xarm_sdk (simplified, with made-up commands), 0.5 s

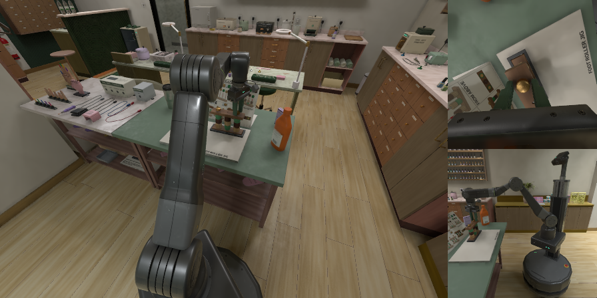R 503 -494 151, 0 0 -100, -29 96 0, 33. Base. Head -32 43. Camera -98 -45 594, 62 -38 -68, -52 -85 0
arm.set_servo_cartesian([502.9, -493.7, 150.7, 179.8, 0.0, -163.0])
arm.set_gripper_position(252)
base.move(0.0, 0.0, 0.0)
head.move(-31.5, 43.0)

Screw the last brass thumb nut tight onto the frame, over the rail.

arm.set_servo_cartesian([503.2, -493.9, 150.5, 179.7, 0.0, -157.2])
arm.set_gripper_position(144)
base.move(0.1, -0.1, 0.0)
head.move(-31.4, 43.0)
